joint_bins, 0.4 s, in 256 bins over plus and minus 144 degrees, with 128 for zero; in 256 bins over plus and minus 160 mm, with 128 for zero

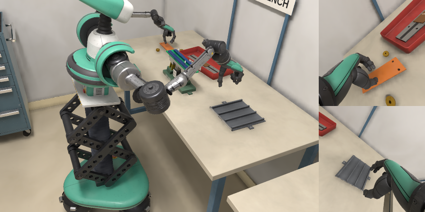R joints 112 87 -84 109 83 -74 23, 496 -405 1073, 0 -1 -100, 100 0 0, 66, tips 15 6 124, 24 87 126, 6 87 126, -10 40 66, -21 39 60. L joints 90 71 -85 83 78 -50 15, 604 435 910, 0 0 -100, -100 1 0, 27, tips 15 -25 124, 23 -67 125, 6 -68 125, -10 -40 66, -21 -39 60. Torso joints 227. Base. Camera -258 -1314 1750, 34 74 -58, 92 -40 2

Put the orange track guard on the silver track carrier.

128 128 128 128 128 128 128 175 128 128 128 128 128 128 128 128 128 128 128 128 128 128 128 127 128 128 128 128 129 128 72 128 128 128 128 128 128 128 128 128 128 128 128 128 128 128 128 128 128 128
